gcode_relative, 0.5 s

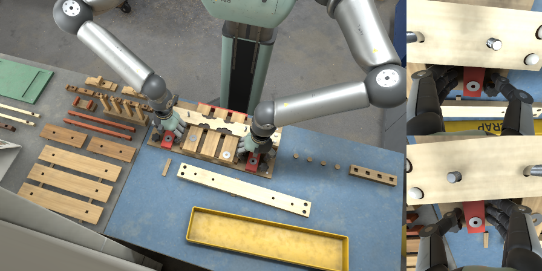R 436 -176 26, -1 1 -100, 0 100 1, 47, tips 0 -33 144, 23 32 147, 0 31 146, -23 32 147. L 438 150 26, 1 1 -100, 1 100 1, 65, tips 0 42 145, 23 -41 147, 0 -40 146, -23 -40 146. Base. Camera 898 125 1064, -42 -15 -90, -29 96 -3

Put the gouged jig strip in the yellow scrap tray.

T1 G91 G1 X-0.5 Y0.7 Z11.8 A0.0 B0.0 C0.0 S47.3
T2 G91 G1 X-0.8 Y-6.6 Z57.4 A0.0 B0.0 C-3.0 S66.1
